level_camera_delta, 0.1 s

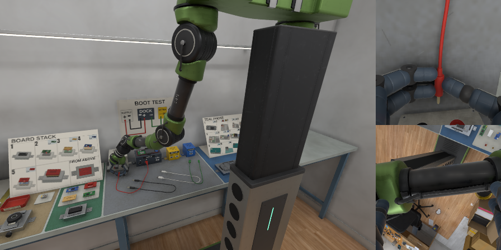R 549 -38 951, -27 91 -32, 61 42 67, 126, tips 0 -75 146, 12 74 147, -12 74 147. L -405 673 885, -4 100 1, -98 -3 -20, 5, tips 0 13 128, 12 -10 130, -12 -10 130. Base. Camera 1525, 1 35 94, 100 -2 0

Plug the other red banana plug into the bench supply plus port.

R500500500500500500500i500500500m500500500 L495489500498495506495t500497499i500502499m500503498 B500500500
